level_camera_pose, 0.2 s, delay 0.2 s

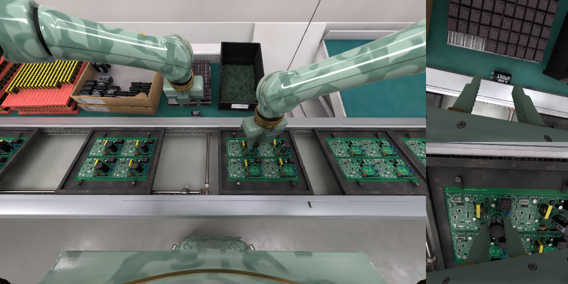R 139 401 250, 0 100 0, 97 -1 25, 24. L -84 359 399, 1 94 35, 100 -1 1, 50. Base. Head 0 57. Camera 497, 0 84 54, 100 0 0
R535600312500600500597499525024 L479590350501594535600499501050 B500500500 E500500

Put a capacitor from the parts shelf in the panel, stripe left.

R535601313501600500597499525000
